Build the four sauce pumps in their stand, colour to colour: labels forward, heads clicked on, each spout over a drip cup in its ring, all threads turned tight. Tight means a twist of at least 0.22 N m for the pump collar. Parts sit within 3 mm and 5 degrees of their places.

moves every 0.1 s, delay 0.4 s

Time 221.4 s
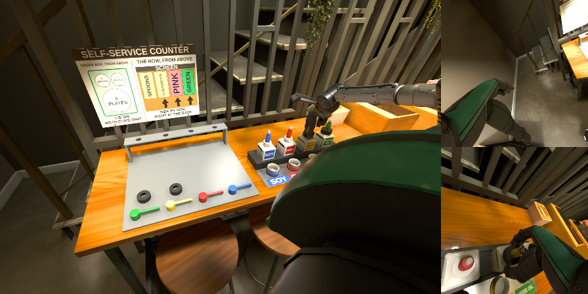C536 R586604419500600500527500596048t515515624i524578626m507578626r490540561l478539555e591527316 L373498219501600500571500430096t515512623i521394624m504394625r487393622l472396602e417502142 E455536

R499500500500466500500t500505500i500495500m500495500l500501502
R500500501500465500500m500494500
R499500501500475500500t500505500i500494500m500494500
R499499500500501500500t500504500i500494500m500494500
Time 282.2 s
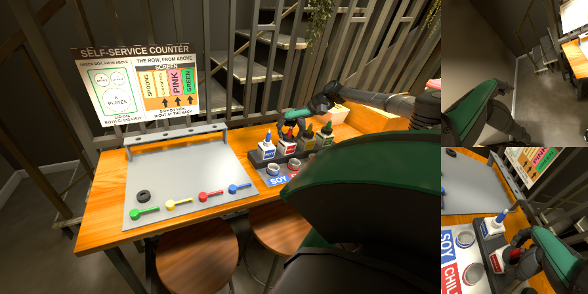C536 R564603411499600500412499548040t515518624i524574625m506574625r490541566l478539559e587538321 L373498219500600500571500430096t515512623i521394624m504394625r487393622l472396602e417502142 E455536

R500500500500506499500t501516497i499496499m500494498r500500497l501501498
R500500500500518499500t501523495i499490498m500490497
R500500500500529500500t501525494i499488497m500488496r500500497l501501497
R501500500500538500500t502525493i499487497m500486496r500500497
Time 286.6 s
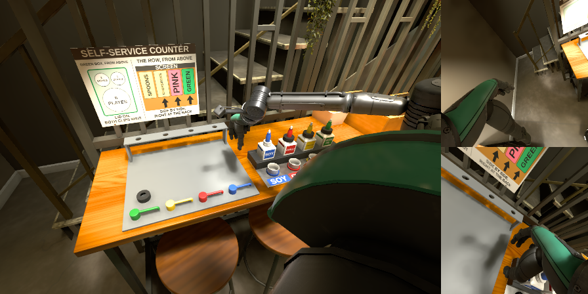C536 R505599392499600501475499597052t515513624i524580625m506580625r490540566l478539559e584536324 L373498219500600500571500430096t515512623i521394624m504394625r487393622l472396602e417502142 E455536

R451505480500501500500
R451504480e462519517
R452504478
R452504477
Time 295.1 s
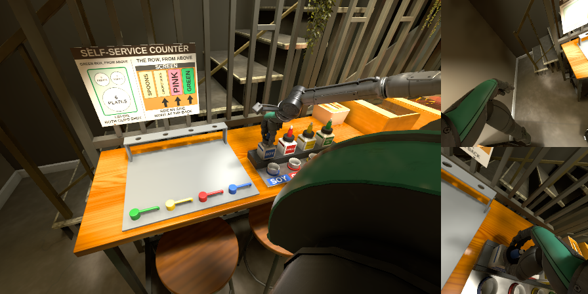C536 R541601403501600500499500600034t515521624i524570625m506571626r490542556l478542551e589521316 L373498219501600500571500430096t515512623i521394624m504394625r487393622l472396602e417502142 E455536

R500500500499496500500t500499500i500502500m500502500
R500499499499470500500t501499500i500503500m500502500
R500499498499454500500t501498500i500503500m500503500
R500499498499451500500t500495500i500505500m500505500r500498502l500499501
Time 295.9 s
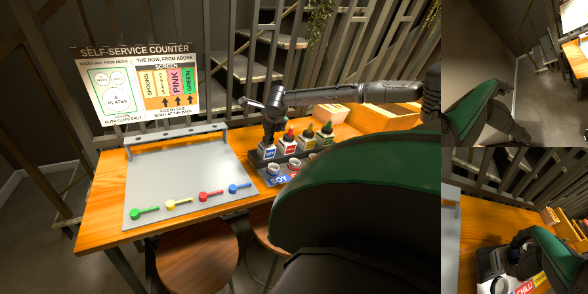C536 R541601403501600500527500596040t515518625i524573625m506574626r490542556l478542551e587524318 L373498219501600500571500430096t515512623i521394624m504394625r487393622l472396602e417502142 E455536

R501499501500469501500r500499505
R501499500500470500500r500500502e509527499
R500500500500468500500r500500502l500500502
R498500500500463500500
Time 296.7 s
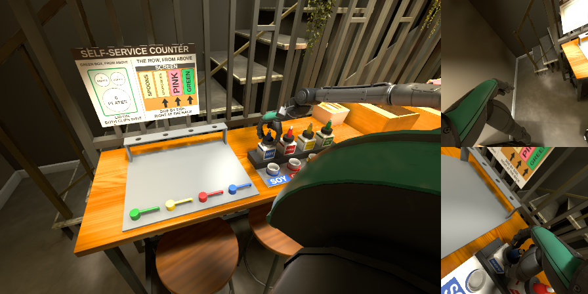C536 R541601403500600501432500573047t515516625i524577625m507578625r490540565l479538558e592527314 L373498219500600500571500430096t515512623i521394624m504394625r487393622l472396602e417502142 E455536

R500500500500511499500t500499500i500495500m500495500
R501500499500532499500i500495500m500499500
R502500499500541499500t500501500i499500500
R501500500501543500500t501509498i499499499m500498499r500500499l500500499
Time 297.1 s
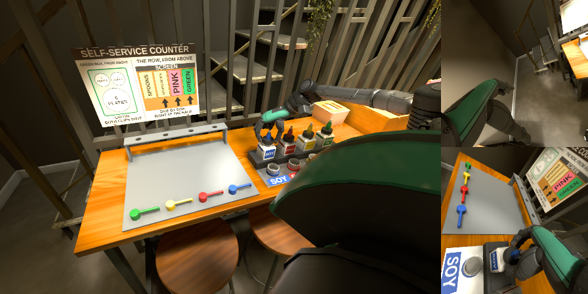C536 R541601403499600501402499520038t515520625i524573625m507574625r490540566l478539560e586536322 L373498219501600500571500430096t515512623i521394624m504394625r487393622l472396602e417502142 E455536

R500500500501538500500t501514498i499495499m499495499r500500497l501500497
R499500500501533500500t501516497i499492499m499492498
R499499501501532500500t501514497i499492498r500500497l501501497
R499499500500532501500t501509499i499494499m500494498r500500497l501501497
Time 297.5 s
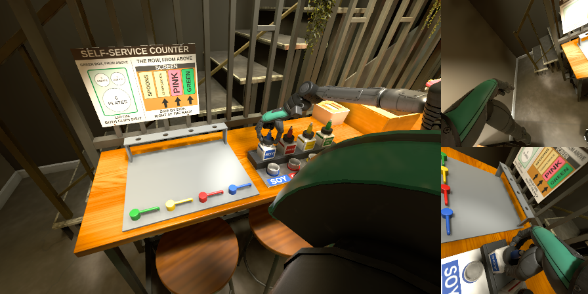C536 R541602403501600500422501562038t515518625i524570626m507572625r490540566l478539560e591529315 L373498219500600500571500430096t515512623i521394624m504394625r487393622l472396602e417502142 E455536

R500499500500533501500r500500497
R500499501501534500500t502510498i500495499r500500497l500500498
R500500501501537500500r500501497l500500498
R501500501501545500500t502512498l500500498
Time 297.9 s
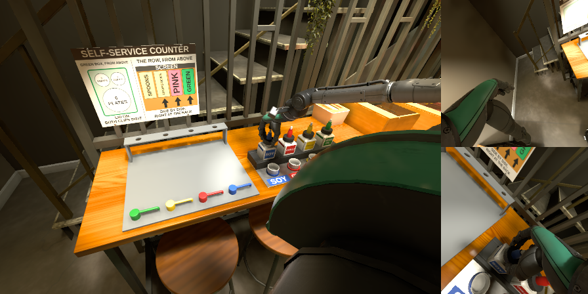C536 R541602403501600500461500592034t514521624i524569625m506572625r490540563l479539556e590520314 L373498219500600500571500430096t515512623i521394624m504394625r487393622l472396602e417502142 E455536

R501500501501550500500t501508499i499497499m500496499r500500499
R500499501501546499500t500502500i500499500m500499500r500499501l500500501
R500499500500531499500t500499500i500501500m500501500
R500500500500502500500t500499500i500502500m500501500
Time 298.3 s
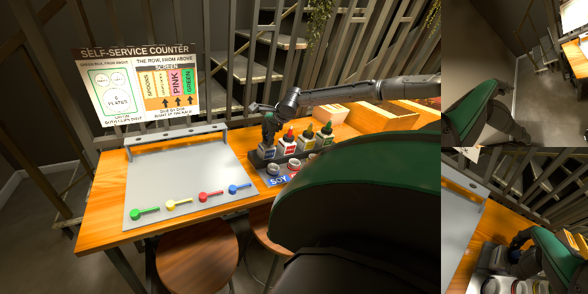C536 R541602403500600500513500599035t514520624i524569625m506572625r490540559l479540553e588524318 L373498219500600500571500430096t515512623i521394624m504394625r487393622l472396602e417502142 E455536

R501500500499475500500t500498500i500502500m500502500
R501499498499456500500t500498500i500503500m500503500
R500499498499450500500t500495500i500507500m500505500r500500502l501500502
R500500498499455500500t501497500r500501504l501499502
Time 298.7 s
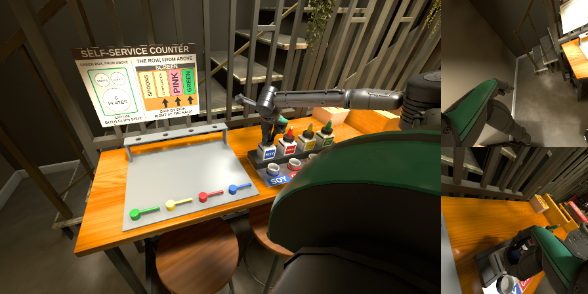C536 R541602403501600500561499579037t514519624i524570626m507573626r490540560l478540554e584532323 L373498219501600500571500430096t515512623i521394624m504394625r487393622l472396602e417502142 E455536

R500500500500463501500t501499500l501499503e502484491
R500500501500467501500r500501503
R500499501500468501500r500500502l500500502
R501499501500470501500r500500502l500500502e507515497
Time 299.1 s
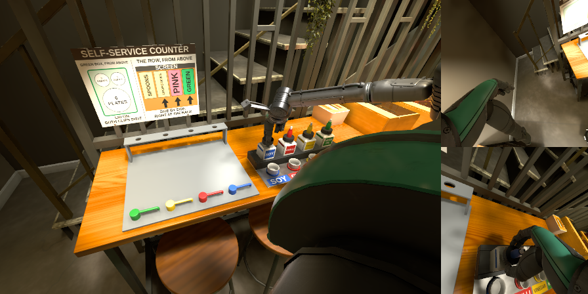C536 R541602403501600500513500599044t514516624i524574626m507576626r490539560l478540554e588522317 L373498219501600500571500430096t515512623i521394624m504394625r487393622l472396602e417502142 E455536

R501499501500471501500e509526498
R500500500500469500500l500500501
R500500500500465500500
R499501499499461500500
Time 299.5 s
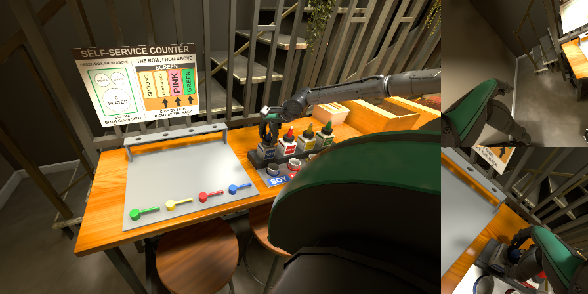C536 R541602403501600500457500590048t515515624i524578625m507578626r490540565l479539558e590520314 L373498219501600500571500430096t515512623i521394624m504394625r487393622l472396602e417502142 E455536

R498499500500459500500t500505500i500495500m500495500
R499499500500461500500m500494500
R500500500500469501500t500505500i500495500m500494500
R500500499500483501500t500505500i500494500m500494500
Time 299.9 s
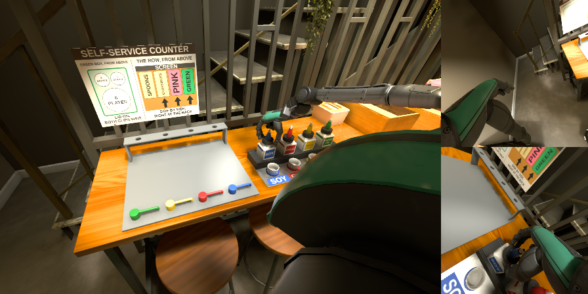C536 R541602403500600501420500560048t515515624i524578625m507578626r490540566l479539559e590531317 L373498219500600500571500430096t515512623i521394624m504394625r487393622l472396602e417502142 E455536

Rt500499500m500497500
Ri500494500m500500499
Rt500507499i499498500m500497499
R500500500500503499500t501514498i499497499m500495499r500500498l500501498
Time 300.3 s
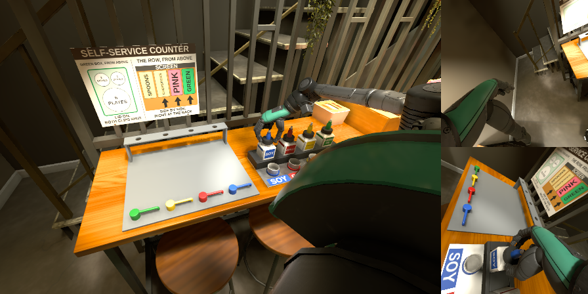C536 R541602403499600501402499518039t515519625i524573625m506573626r490540566l479539559e585536323 L373498219501600500571500430096t515512623i521394624m504394625r487393622l472396602e417502142 E455536

R500500501500515499500m500494499r500500497l501500497
R500500501500528500500i499496499l501501497
R501500500500536500500t501511498r500500497l501501498e518487479
R501500499500540499500i499495499m500494498r500500497l500500498
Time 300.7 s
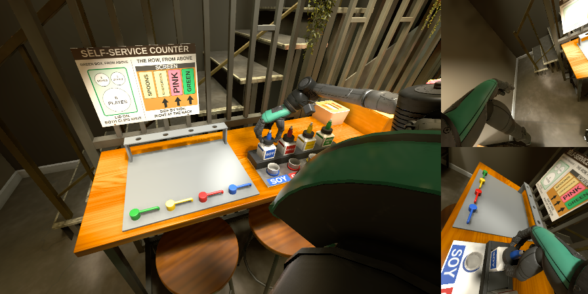C536 R541601403499600501401499513037t515518625i524569626m506571625r490540566l479539559e584537324 L373498219501600500571500430096t515512623i521394624m504394625r487393622l472396602e417502142 E455536

R501500500501540500500t501514497i499494498m499493497l500500498
R500500500501536500500t502515497i499493498m499492497r500500497l500500498e502474491
R500500500500533500500l500501498
R499500500500531500500m500492498r500501497l500501498
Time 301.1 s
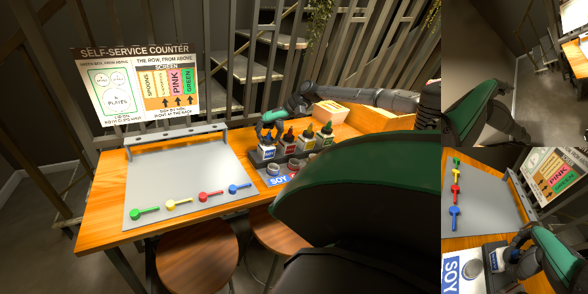C536 R541602403500600500411500546035t515520625i524570626m507571626r490540562l479540556e590533318 L373498219501600500571500430096t515512623i521394624m504394625r487393622l472396602e417502142 E455536

R499500500500532500500l500501498
R500500500500533500500
R500500500501534500500r499501499l500501499
R500500501501539500500
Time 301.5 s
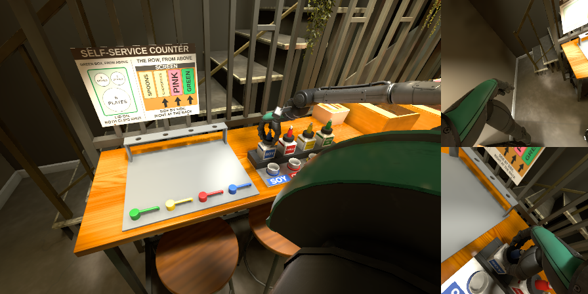C536 R541602403501600500448500585034t515521624i524570625m506571625r490540559l479540553e591523313 L373498219501600500571500430096t515512623i521394624m504394625r487393622l472396602e417502142 E455536

R501500501501548500500
R501500501501550500500t501508499i500496500m500496499
R501500501500545500500t500501500i500499500m500499500
R500500500500526500500t500499500i500501500m500501500r501500500
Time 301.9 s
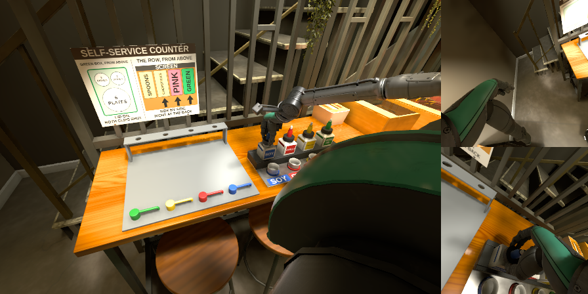C536 R541602403501600500493500600034t515521624i524570625m506571625r490541557l478541551e589520315 L373498219500600500571500430096t515512623i521394624m504394625r487393622l472396602e417502142 E455536

R500500499499496499500t500499500i500502500m500502500
R500499499499470499500t501498500i500502500m500502500
R501499499499454500500t501498500i500503500m500503500
R501500498499451501500t500496500i500505500m500505500r500498502l501498502
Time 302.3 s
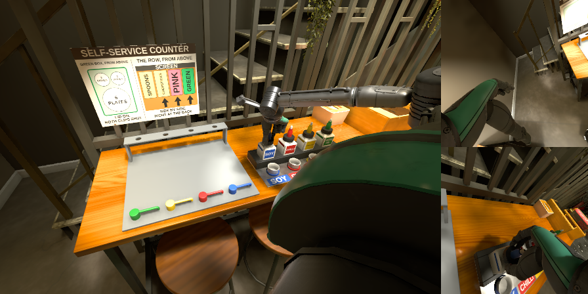C536 R541602403500600501556499583036t515520625i524571626m506571626r490542557l478542551e585531322 L373498219500600500571500430096t515512623i521394624m504394625r487393622l472396602e417502142 E455536

R500500499499457501500t500498500r499499506l500499503
R500500501500464501500l500499505
R500500501500467501500r500500503l500499504
R501499501500469500500r500500502
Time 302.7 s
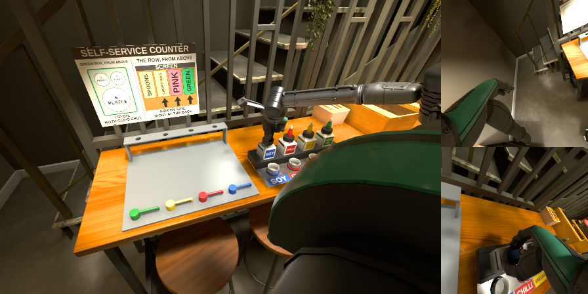C536 R541602403501600500527500596040t515518625i524573625m506574626r491542557l478542551e587524319 L373498219501600500571500430096t515512623i521394624m504394625r487393622l472396602e417502142 E455536

R501499501500470500500r500500502l500500502
R501499500500471501500r500500502l500500502e508525499
R500500500500469501500r500500502
R499500500500464500500r500500502
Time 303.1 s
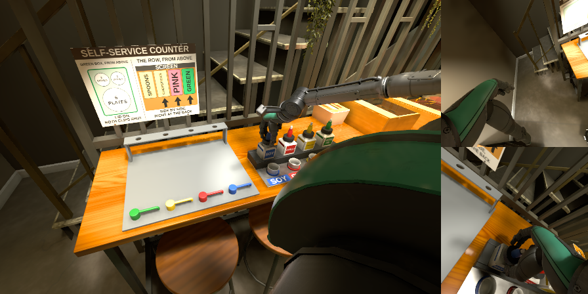C536 R541602403501600500470500596047t515516625i524577625m506578626r490540562l478540556e589519314 L373498219501600500571500430096t515512623i521394624m504394625r487393622l472396602e417502142 E455536

R499500500499460500500l501500501
R498500500500459500500t500506500i500495500m500494500l501499501
R499500500500462500500
R500500499i500494500m500494500
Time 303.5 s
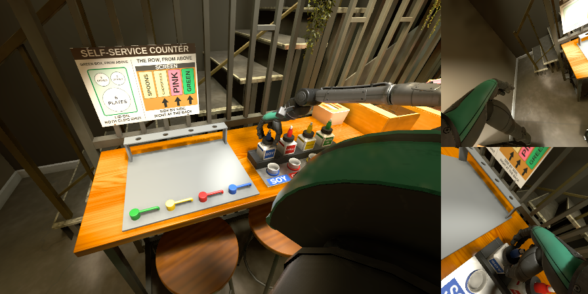C536 R541602403500600501433499574047t515516625i524577625m506578626r490540565l478540558e592527314 L373498219501600500571500430096t515512623i521394624m504394625r487393622l472396602e417502142 E455536

R500499499500508500500t500499500i500494500m500494500
R501499500500529500500i499494500m500499500
R501500499500539500500t500506499i499499500m500498499
R501500499501541499500t501513498i499499499m500497498r500500498l500501498
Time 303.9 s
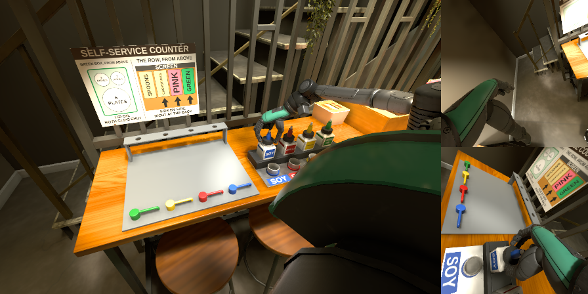C536 R541602403500600501403500525039t515519625i524573626m506574626r490540566l479539559e586535321 L373498219501600500571500430096t515512623i521394624m504394625r487393622l472396602e417502142 E455536

R500500500501538499500t502517497i499497499m500494498r500500497l501500497
R499500501501534500500i499494499m500492498r500500497l501500497
R499499501501531501500t502512498i499495499r500500497l501500497
R500499500500531501500t501509498i500496499m500493498r500500497
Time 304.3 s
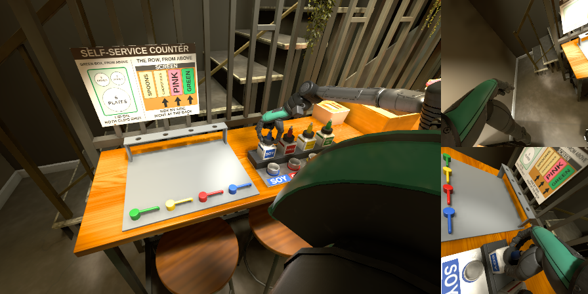C536 R541602403500600500420500560036t514519625i524570626m506572626r490540566l479539559e591529315 L373498219500600500571500430096t515512623i521394624m504394625r487393622l472396602e417502142 E455536

R500500500500533500500r500500497l500500498
R500500500501534500500r500500497l500500498
R500499501501536500500t501511498i499496499l500500498
R501499501501543500500t501513498i499495499m500493498r500501497l500501498
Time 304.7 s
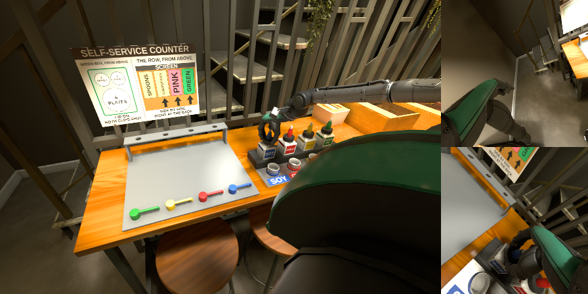C536 R541602403500600501457500590034t515522624i524570626m506572626r490540562l479539555e590520314 L373498219500600500571500430096t515512623i521394624m504394625r487393622l472396602e417502142 E455536

R501500501501550500500t501511498i499496499m500494498r500501498
R501500501501548500500t501504499i500498499m500498499r500500501l500500501
R500500501500538499500t500499500i500501500m500501500
R500499500500511499500t500499500m500501500
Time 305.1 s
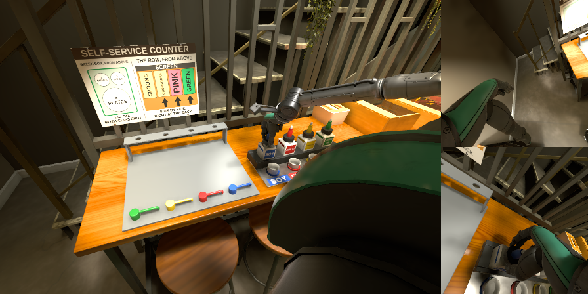C536 R541602403500600500500500600034t515521624i524570625m506572626r491540559l479539553e589520316 L373498219500600500571500430096t515512623i521394624m504394625r487393622l472396602e417502142 E455536

R500500500499482500500t500498500i500502500m500502500
R501499499499460500500t500498500i500503500m500502500
R501499498499450500500t500495500i500506500m500505500r500500501
R500500498499453501500r500500502l500500502
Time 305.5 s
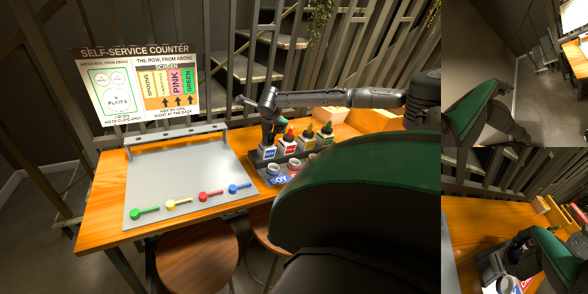C536 R541602403501600500562499578037t514520624i524571625m506573626r491540559l479540553e584532323 L373498219501600500571500430096t515512623i521394624m504394625r487393622l472396602e417502142 E455536

R500500499499462501500t500498500i500504500m500502500
R500500501500467501500r500500502
R500500501500468501500r500500502l500500502
R501499501500470501500
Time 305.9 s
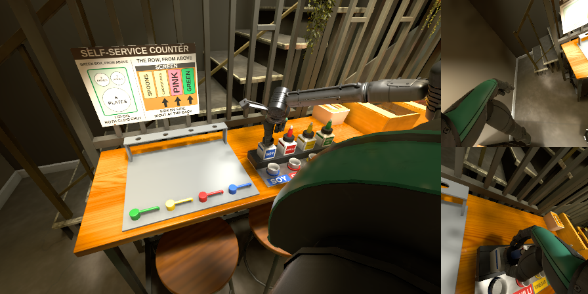C536 R541602403501600500509500600045t515516624i524575625m506577626r491540560l479540554e588520316 L373498219501600500571500430096t515512623i521394624m504394625r487393622l472396602e417502142 E455536

R502499501500471500500t500501500r499500502l500500502e508520498
R501499500500470500500r499500502l500500502e508529500
R499500499500467500500r500500502
R499501499500462500500r500500502l500500502
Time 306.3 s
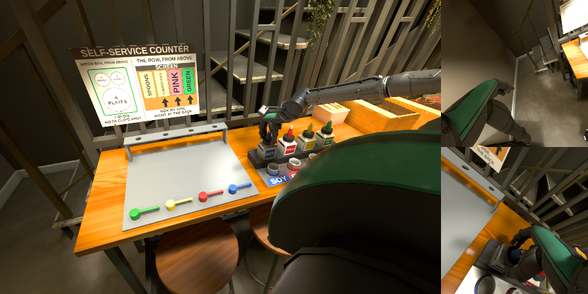C536 R541602403501600500466500594048t515515624i524578625m506578626r491540562l478540556e589518314 L373498219501600500571500430096t515512623i521394624m504394625r487393622l472396602e417502142 E455536

R499500500500459501500t500502500i500498500m500497499l501500501
R498499500500460501500t500505500i500495500m500494499
R499499500500466500500m500495500
R500499500500491500500t500504500i500495500m500496500
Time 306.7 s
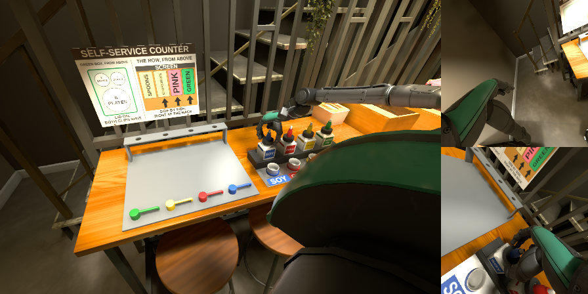C536 R541602403500600500429500570047t515516624i524578625m506578626r490540565l478539558e591528315 L373498219501600500571500430096t515512623i521394624m504394625r487393622l472396602e417502142 E455536

R500500500500518500500t500498500i500495500m500495500
R501501499500534499500t500498500i500495500m500495500
R501500499500540499500t501504500i499500500m500499500
R501500500501541500500t501512498i499500499m500499499r500500498l500500499
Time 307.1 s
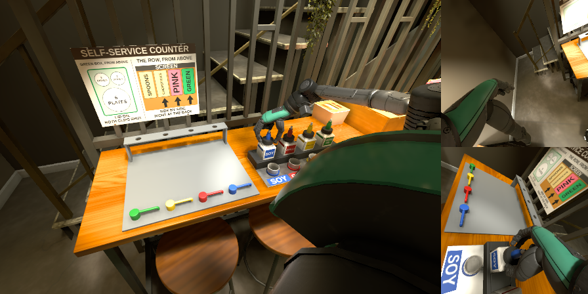C536 R541602403499600501402499521039t515519624i524574625m506573625r490540566l479539559e586536322 L373498219501600500571500430096t515512623i521394624m504394625r487393622l472396602e417502142 E455536

R500500500501537500500t502517497i499496499m500496498r500500497l500500497
R499500501501532500500m499493498
R499499501500531500500i499493499m499490497r500500497l501500497
R500499500500532500500r500500497
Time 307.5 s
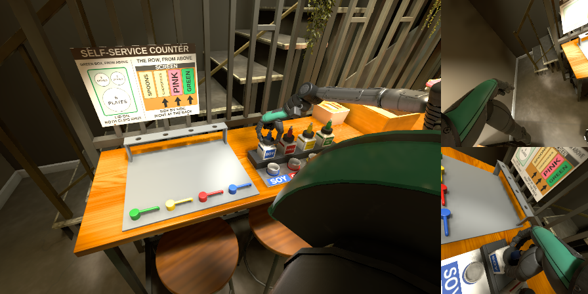C536 R541602403501600500423500564037t515518625i524570625m507571626r490540566l479539559e591528315 L373498219500600500571500430096t515512623i521394624m504394625r487393622l472396602e417502142 E455536

R500500500501533500500l501501498
R500500500501534500500r500500497l500500498
R500499501501538500500
R501499501501546500500t501514498r500501497l500500498
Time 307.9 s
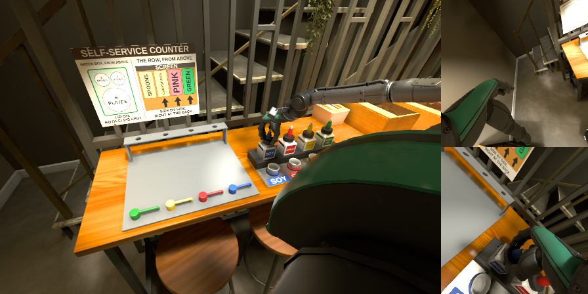C536 R541602403501600500457500590034t515522624i523570625m506572625r490540563l479540556e591522314 L373498219500600500571500430096t515512623i521394624m504394625r487393622l472396602e417502142 E455536

R501500501501550500500t500508499i500496500m500495499r500500499
R501500501501546500500t500502500i500499500m500499500r500500501l500500501
R500500500500529500500t501500500i500501500m500501500
R500500500500499500500t501499500i500502500m500502500
